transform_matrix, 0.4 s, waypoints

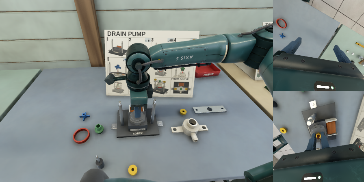R 405 -109 886, -1 1 -100, 98 -20 -1, 17. L 402 348 1014, 0 0 -100, 0 100 0, 110. Base. Head -16 42. Camera 110 -23 1259, 72 -20 -67, -27 -96 0
right matrix: 0.201 0.980 -0.005 0.405 0.980 -0.201 0.008 -0.109 0.007 -0.007 -1.000 0.886; gripper: 0.017
left matrix: -1.000 -0.001 0.000 0.402 -0.001 1.000 0.000 0.348 0.000 0.000 -1.000 1.014; gripper: 0.110
base: 0.000 0.000 0.000
head: -0.274 0.729

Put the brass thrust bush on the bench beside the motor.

right matrix: 0.201 0.980 -0.005 0.409 0.980 -0.201 0.008 -0.119 0.007 -0.006 -1.000 0.952; gripper: 0.000
left matrix: -1.000 -0.001 0.000 0.402 -0.001 1.000 -0.001 0.348 0.000 -0.001 -1.000 1.014
